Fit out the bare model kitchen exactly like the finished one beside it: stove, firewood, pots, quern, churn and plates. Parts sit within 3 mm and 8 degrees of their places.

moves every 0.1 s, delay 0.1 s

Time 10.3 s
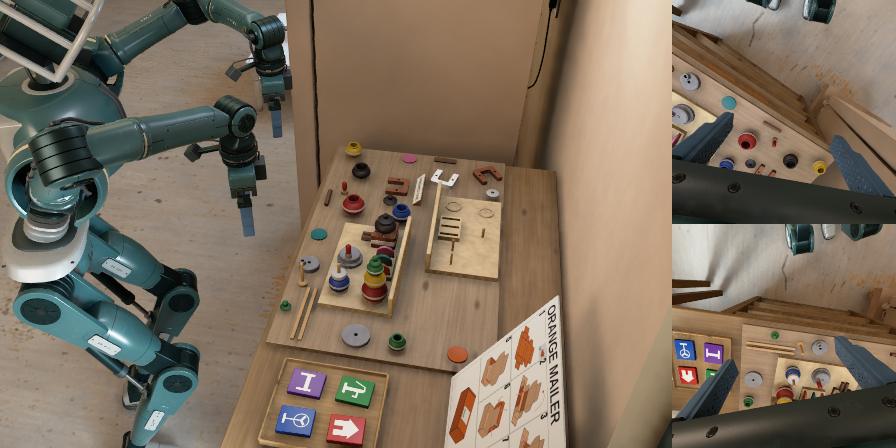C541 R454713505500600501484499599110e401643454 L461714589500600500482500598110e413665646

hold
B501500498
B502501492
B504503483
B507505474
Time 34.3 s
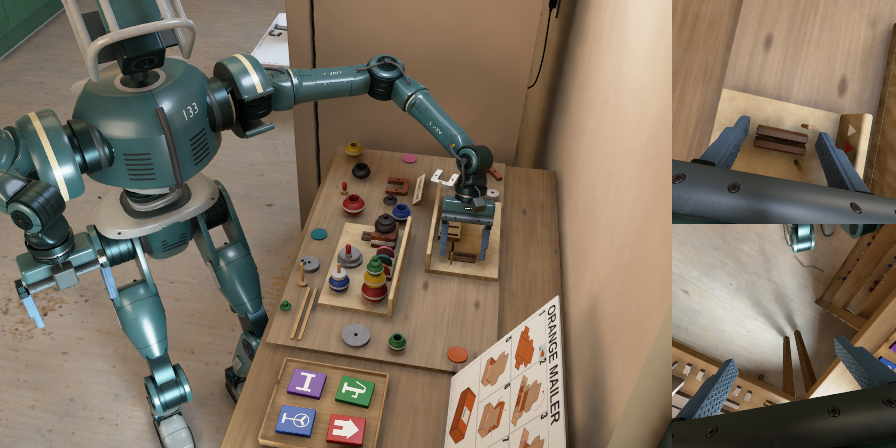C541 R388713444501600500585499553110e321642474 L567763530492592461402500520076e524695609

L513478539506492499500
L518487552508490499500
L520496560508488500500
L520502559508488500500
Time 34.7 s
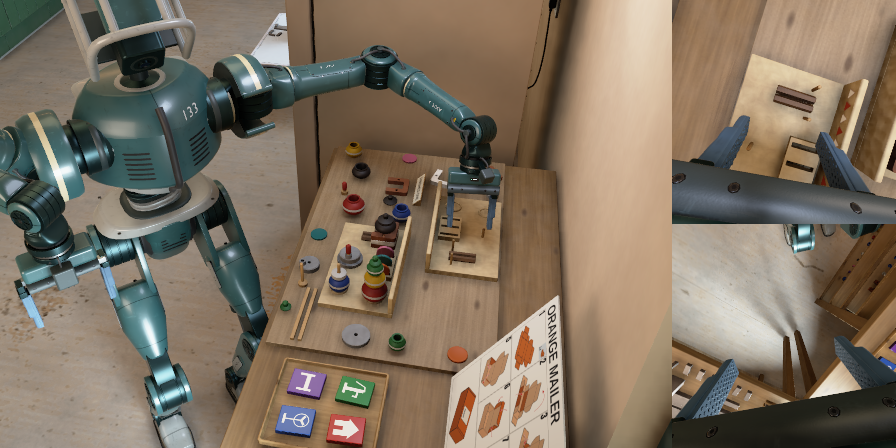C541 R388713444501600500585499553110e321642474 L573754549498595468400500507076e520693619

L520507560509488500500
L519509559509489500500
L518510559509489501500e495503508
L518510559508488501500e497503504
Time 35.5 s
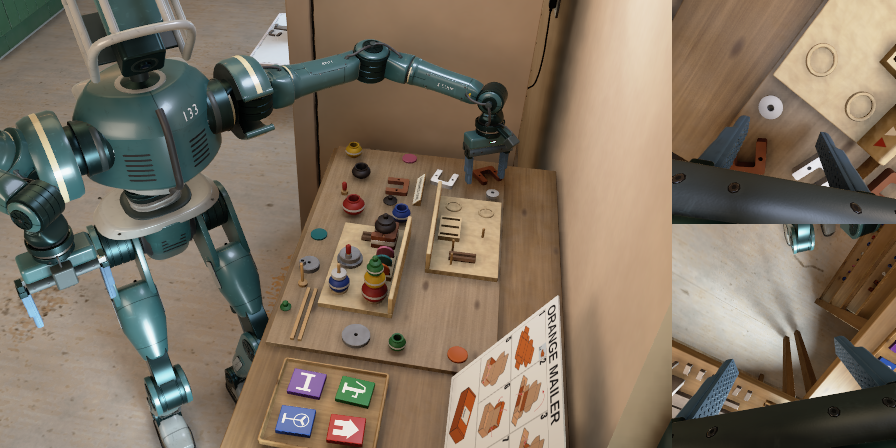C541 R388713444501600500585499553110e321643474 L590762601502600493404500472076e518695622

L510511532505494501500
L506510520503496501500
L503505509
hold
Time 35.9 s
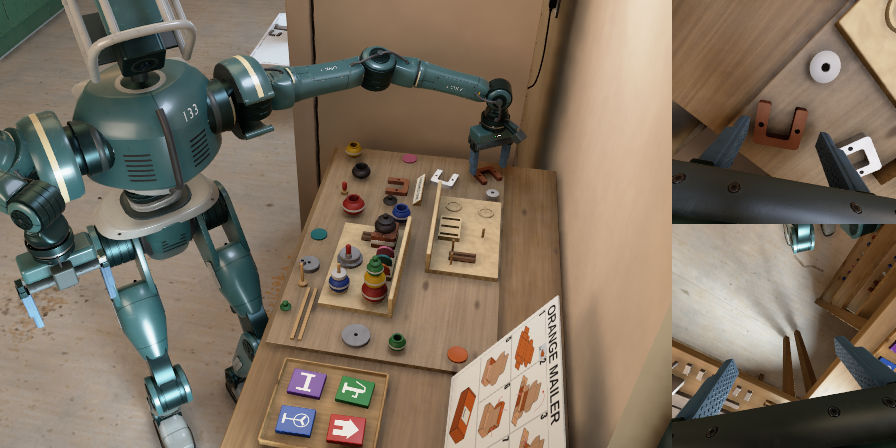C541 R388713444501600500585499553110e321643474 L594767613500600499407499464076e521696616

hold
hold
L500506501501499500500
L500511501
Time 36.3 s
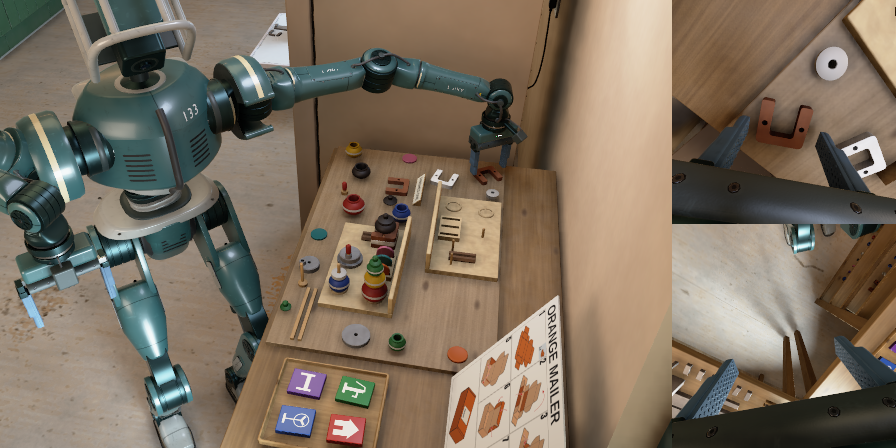C541 R388713444501600500585499553110e321643474 L594767614500600500407500463076e521697616

L500513500
L500511500
L500506500
L500502500
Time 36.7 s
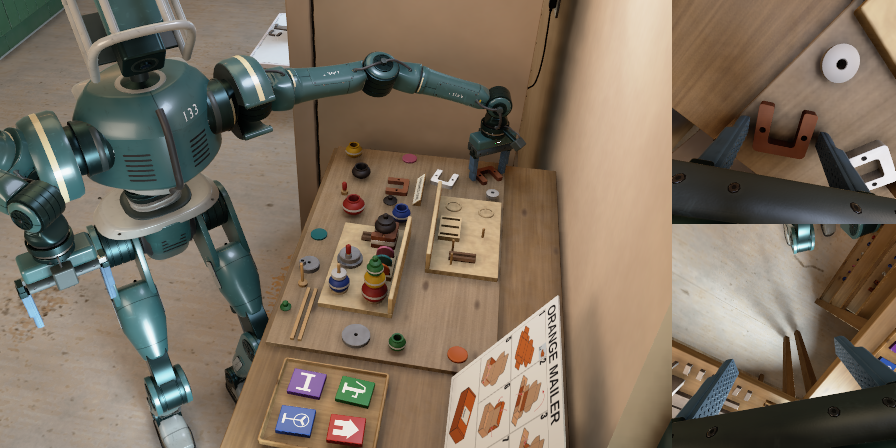C541 R388713444501600500585499553110e321643474 L594772614500600500407500463076e522698614

hold
hold
L500500500500500500480
hold
hold
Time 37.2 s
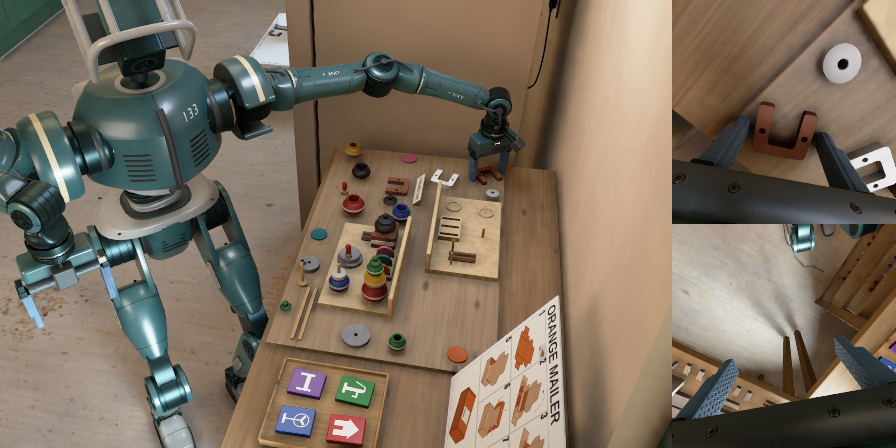C541 R388713444501600500585499553110e321643474 L594772614500600500407500463065e522698614

hold
hold
hold
L500491498500499500495
L498483494500498500500
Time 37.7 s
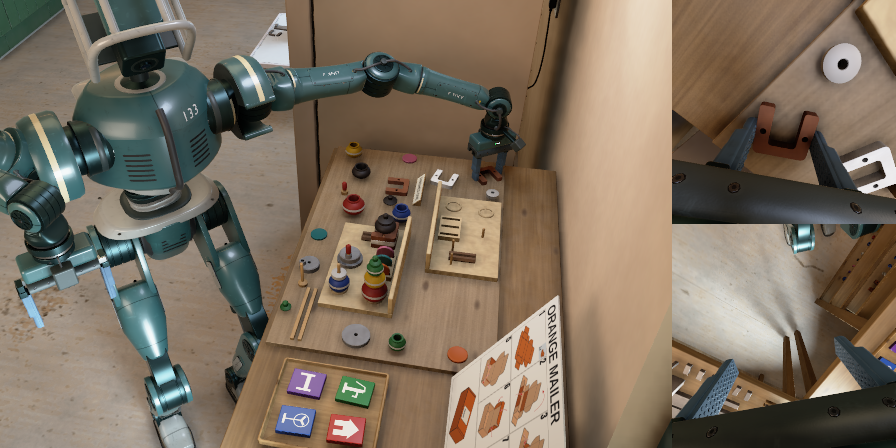C541 R388713444501600500585499553110e321643474 L594772614500600500407500463059e521698615

L492482480500493499500
L485485464500487500500
L482487454500484500500
L480488449500483500500
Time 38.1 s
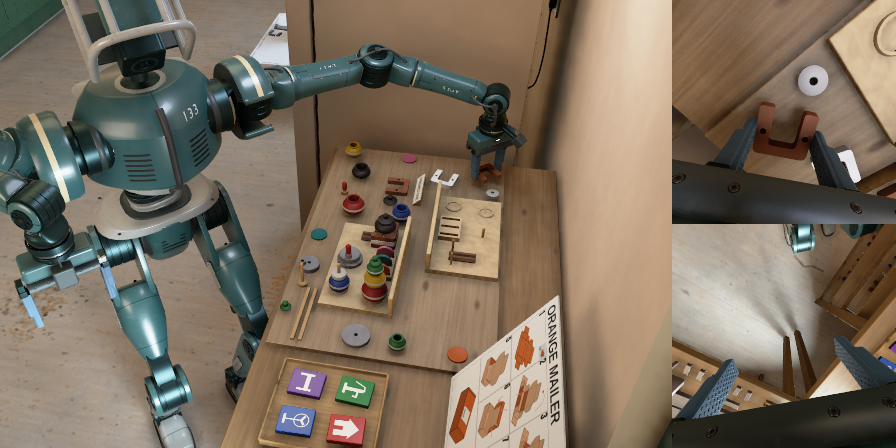C541 R388713444501600500585499553110e321643474 L590764602500600500413501450059e518695622

L479489448500482500500
L479491448499481501500
L479491447499481501500
L479491447500482500500
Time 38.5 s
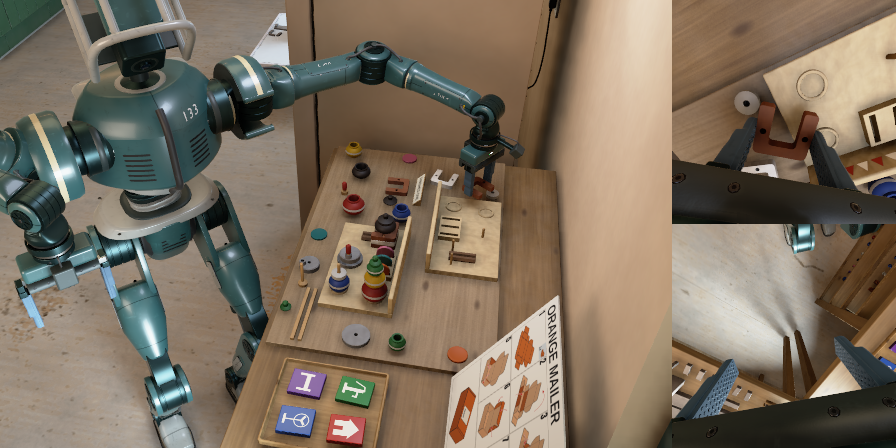C541 R388713444501600500585499553110e321643474 L580760580500600500430500429059e519694620

L480492447500482500500
L480493448499481500500
L479493447499481500500
L479495448500482501500e511499474
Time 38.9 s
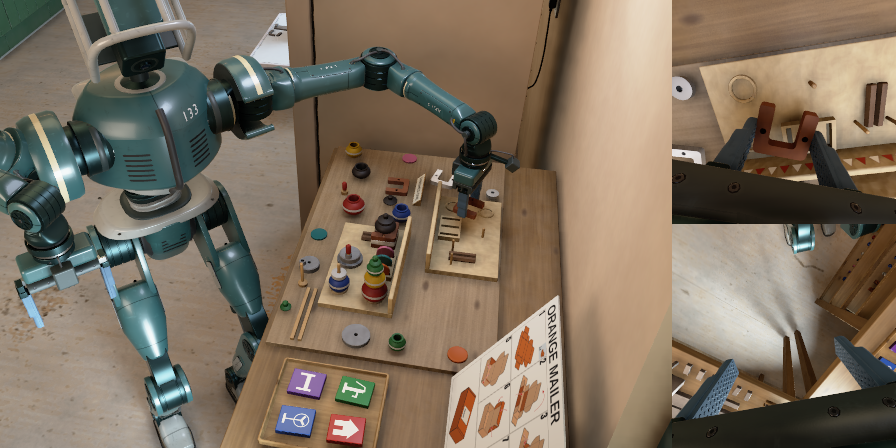C541 R388713444501600500585499553110e321643474 L571756557501600500452500412059e523695612

L480498450500483501500e510498472
L483501456499484500500
L488506469499488500500
L493508482500493500500
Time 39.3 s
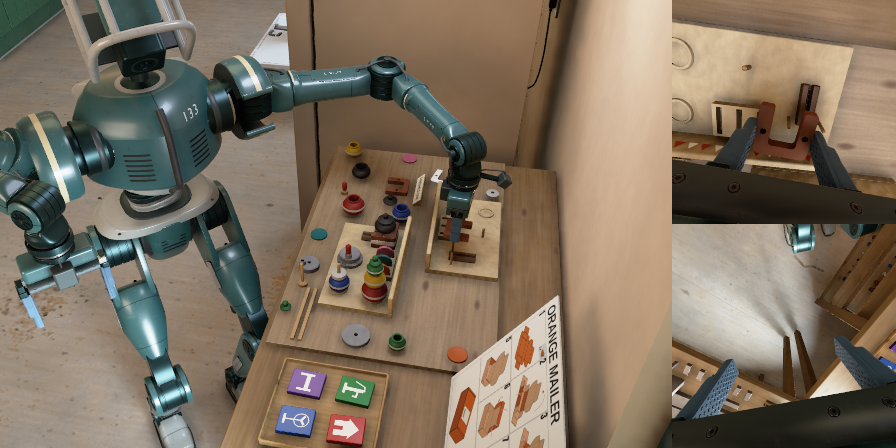C541 R388713444501600500585499553110e321643474 L563756536500600500475500403059e526695601

L496506492
hold
hold
hold
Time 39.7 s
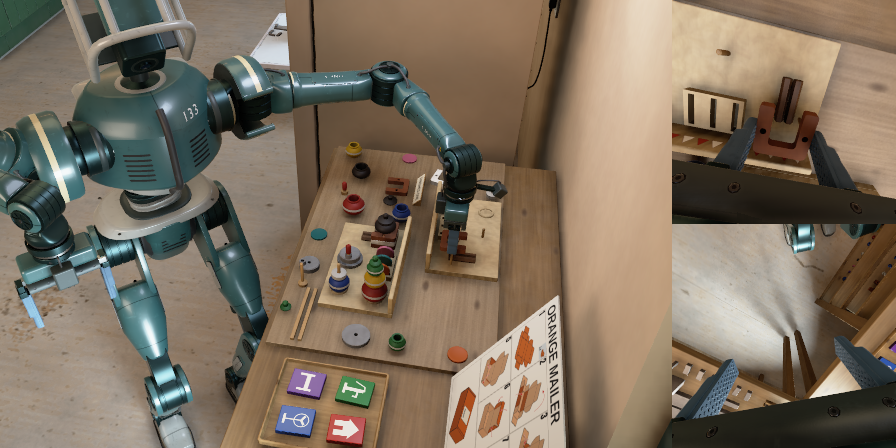C541 R388713444501600500585499553110e321643474 L561758533500600500479500402059e526695599

L501505500
L501509500
L500511500
L500512500
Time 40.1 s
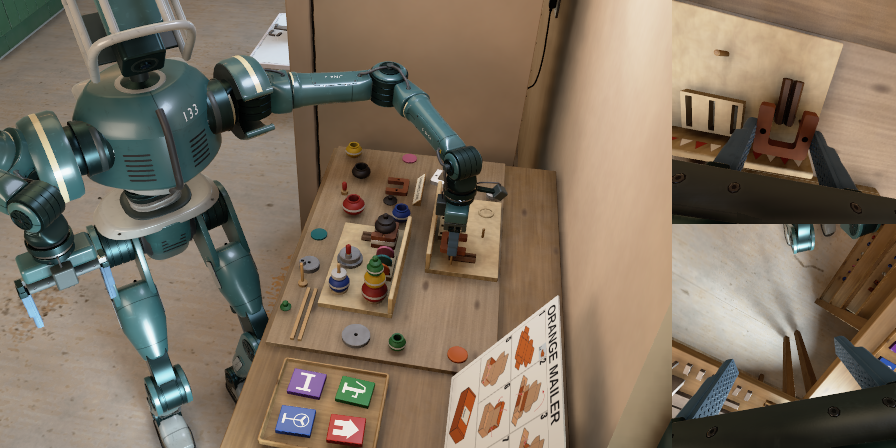C541 R388713444501600500585499553110e321643474 L561761533500600500479500402059e526696599

L500517500
L500517500
L500513500
L500509500
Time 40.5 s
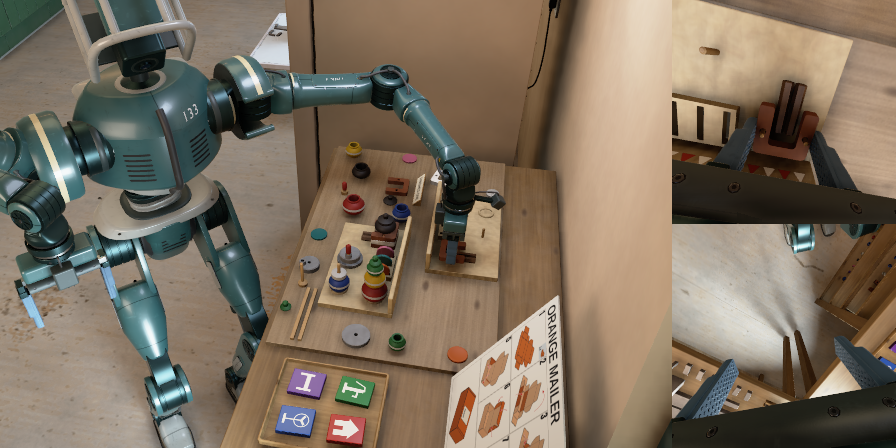C541 R388713444501600500585499553110e321643474 L561767533500600500479500402059e526698598

L500505500
hold
hold
L500501500500500500516
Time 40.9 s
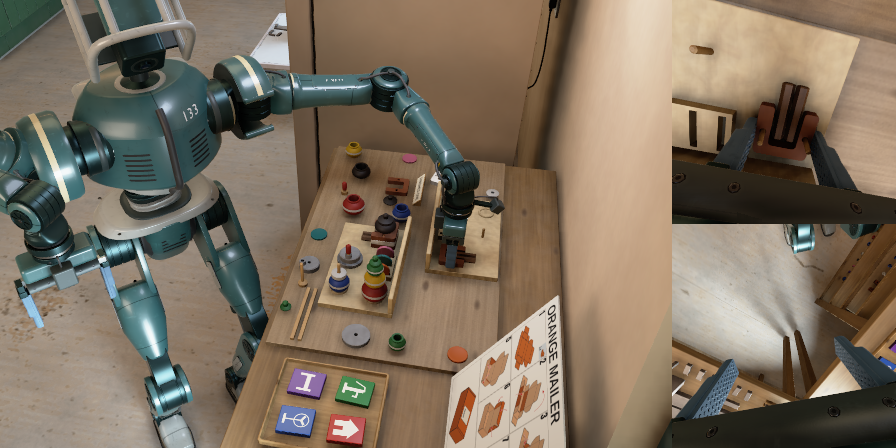C541 R388713444501600500585499553110e321643474 L561769533500600500479500402059e526698598

hold
hold
hold
hold
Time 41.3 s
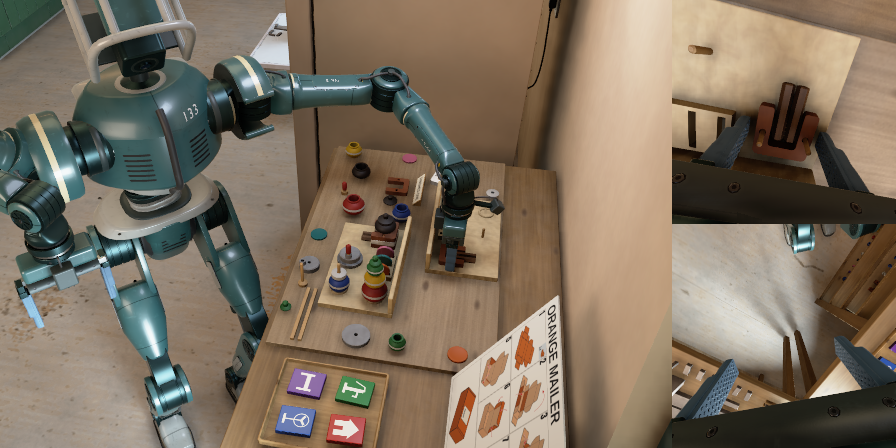C541 R388713444501600500585499553110e321643474 L561769533500600500479500402075e526698598

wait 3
L500490500
L499480499
L494469494
L487461486
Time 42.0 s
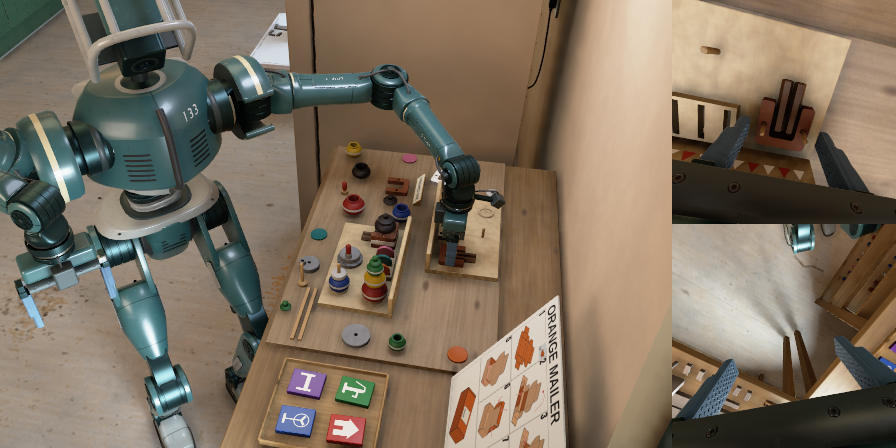C541 R388713444501600500585499553110e321643474 L560761532500600500479500402075e526696599

L476460475
L467462466
Re500500500 L462467461e503489475
L459472459e503489469
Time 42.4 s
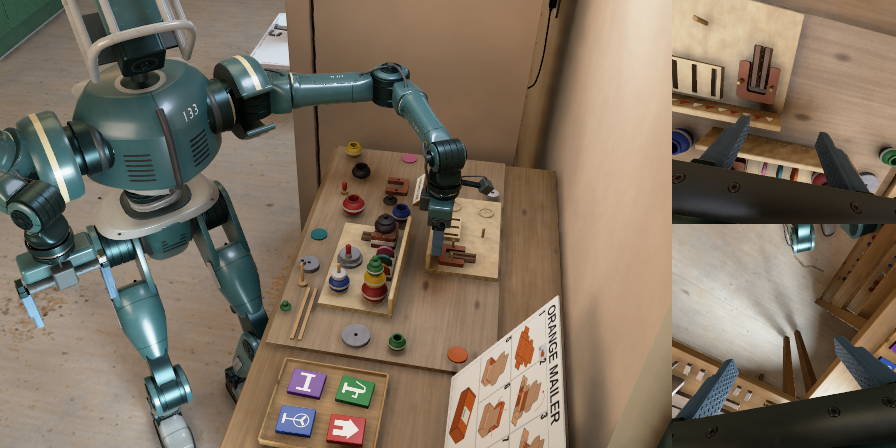C541 R388713444501600500585499553110e321643474 L545743517500600500479500402075e527692591

L458476458e501489467
L457480457e499490462
Re500500500 L457485457e497494459
L457491456
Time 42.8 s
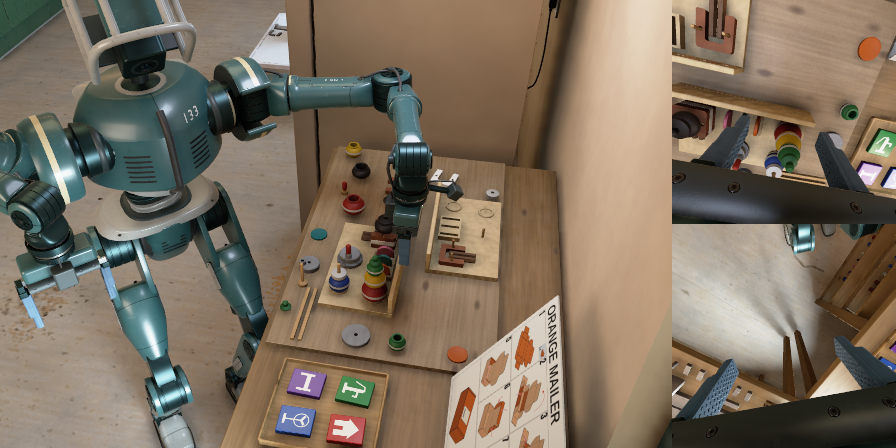C541 R388713444501600500585499553110e321643474 L528735500500600500479500402075e527689574

L458504456
L459518458
L466533465
L474547474
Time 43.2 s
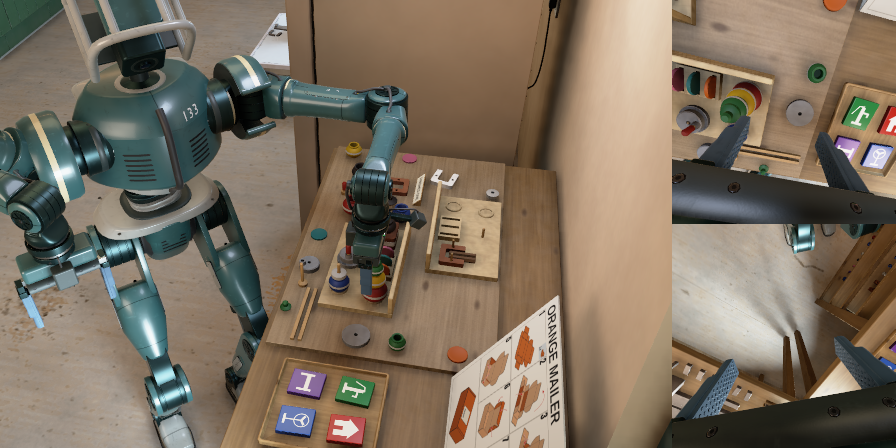C541 R388713444501600500585499553110e321643474 L509745481500600501479501402075e522691556

L485552484
L492550491
L496539496
L498525499
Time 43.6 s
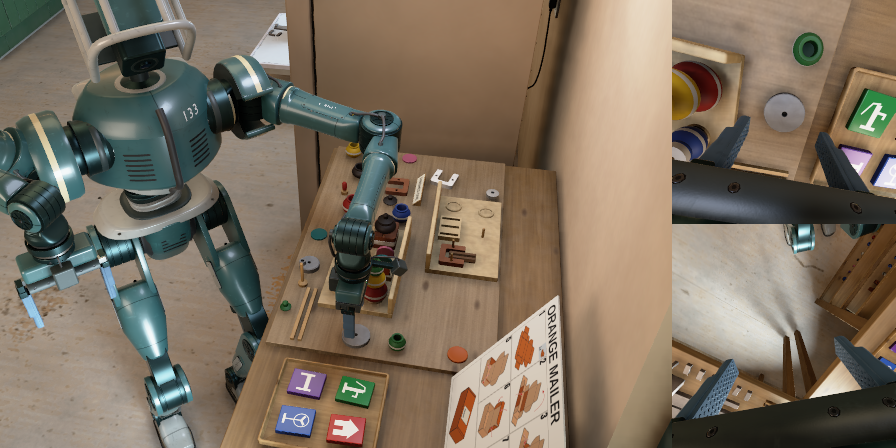C541 R388713444501600500585499553110e321643474 L505763478500600501479501402075e520700550

L500512500
hold
hold
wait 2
L503506501
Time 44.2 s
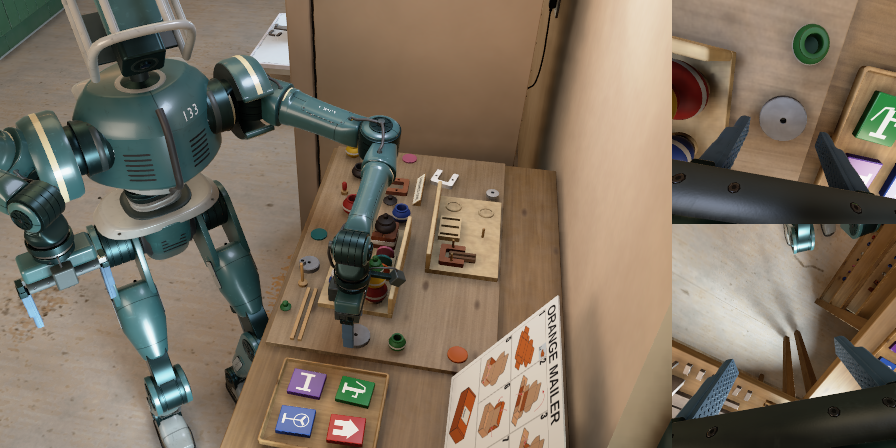C541 R388713444501600500585499553110e321643474 L505766477500600500479500402075e519702550

L505512501
L504514501500500501500
L501512500
L500508500
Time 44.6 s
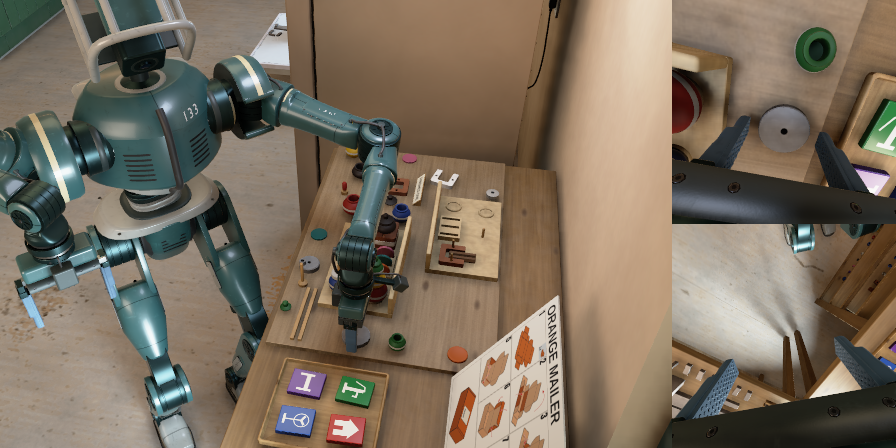C541 R388713444501600500585499553110e321643474 L507772478499600500479500402075e519704551

hold
hold
hold
L500499500500500500477
hold
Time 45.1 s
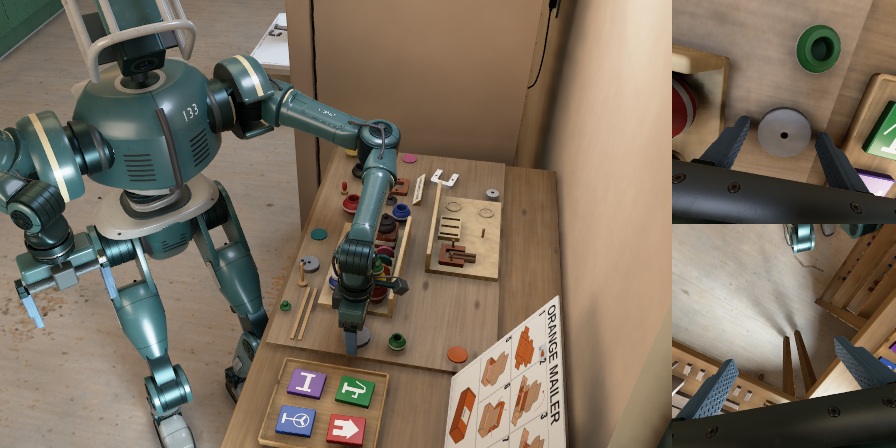C541 R388713444501600500585499553110e321643474 L507772478499600500479500402070e519705551

L500500500
hold
hold
hold
L500500500500500500495
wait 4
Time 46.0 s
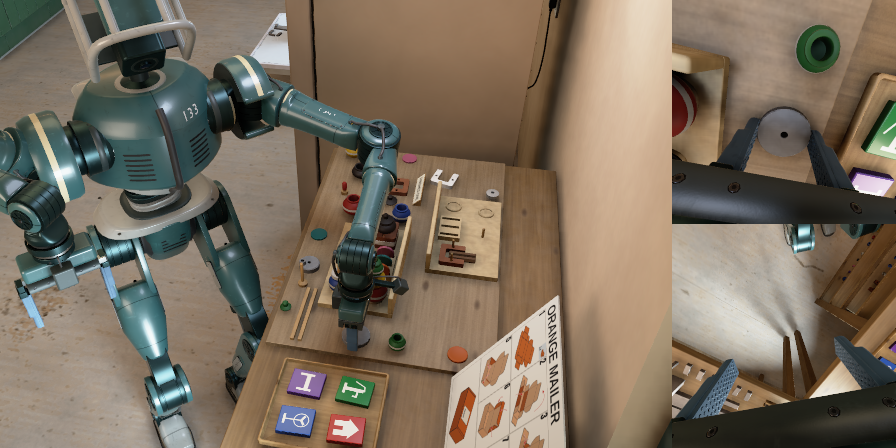C541 R388713444501600500585499553110e321643474 L507772478499600500479500402056e519704551

L500491500
L500479501e503486502
L502464502
L505453505
